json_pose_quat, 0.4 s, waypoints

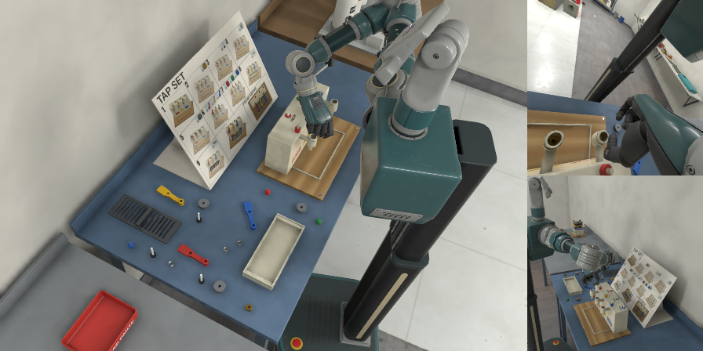R 194 -293 1003, -1 0 -100, -67 74 0, 16, tips 17 25 106, 17 69 108, 6 44 74, -10 40 66, -22 39 59. Base. Camera 303 675 2042, 2 -60 -80, -99 -13 7
{"arm": {"position": [0.194, -0.293, 1.003], "rotation": [0.006, 0.361, -0.933, 0.000], "gripper": 0.016, "thumb": [0.017, 0.025, 0.106], "index": [0.017, 0.069, 0.108], "middle": [0.006, 0.044, 0.074], "ring": [-0.010, 0.040, 0.066], "little": [-0.022, 0.039, 0.059]}, "base": [0.000, 0.000, 0.000]}

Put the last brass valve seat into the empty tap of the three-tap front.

{"arm": {"position": [0.229, -0.153, 0.965], "rotation": [0.003, 0.390, -0.921, 0.002], "middle": [0.006, 0.044, 0.073], "little": [-0.021, 0.039, 0.059]}}
